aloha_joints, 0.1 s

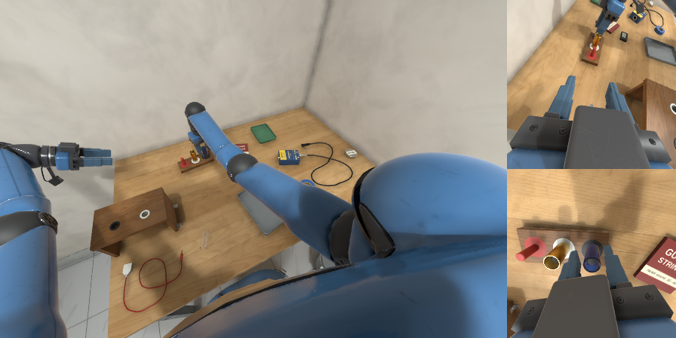R joints -11 60 43 1 -95 -6, 751 -86 848, 14 5 -99, 28 -96 -1, 39. L joints 20 69 28 60 -107 -83, 728 258 976, 8 -85 -51, -98 -16 12, 50. Torso joints 517. Base. Camera 99 -34 1437, 56 -28 -78, -45 -89 0
[0.354, 1.207, 0.495, 1.045, -1.860, -1.451, 0.53, -0.184, 1.049, 0.755, 0.021, -1.653, -0.096, 0.42, 0.517, 0.000, 0.000, 0.000]

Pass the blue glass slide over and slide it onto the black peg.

[0.354, 1.207, 0.495, 1.045, -1.860, -1.451, 0.53, -0.182, 1.053, 0.771, 0.027, -1.681, -0.097, 0.42, 0.517, 0.000, 0.000, 0.000]
